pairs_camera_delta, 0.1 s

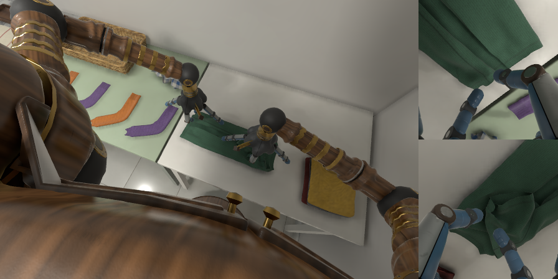R 203 53 885, 0 40 91, 37 -85 37, 30, tips 0 -25 179, 146 0 157, 0 25 178, -146 0 158. L -76 -123 975, 0 41 91, -37 85 -38, 30, tips 0 25 179, 146 0 158, 0 -25 179, -144 0 159. Base. Camera 915, 0 -41 -91

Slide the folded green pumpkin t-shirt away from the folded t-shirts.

R: position x=+3 y=-8 z=-15 rotation rx=-0.5 ry=+0.0 rz=+0.0 grip=+1 index index_x=+0 index_y=+0 index_z=+0 middle middle_x=+0 middle_y=+1 middle_z=+0 ring ring_x=+0 ring_y=+0 ring_z=+0 | L: position x=-2 y=-2 z=-19 rotation rx=-0.6 ry=-0.4 rz=+0.2 grip=-1 thumb thumb_x=+0 thumb_y=+0 thumb_z=+0 index index_x=+0 index_y=+0 index_z=+0 middle middle_x=+0 middle_y=+0 middle_z=+0 ring ring_x=-2 ring_y=+0 ring_z=-2 | base forward=+0 left=+0 turn_left=+0.0
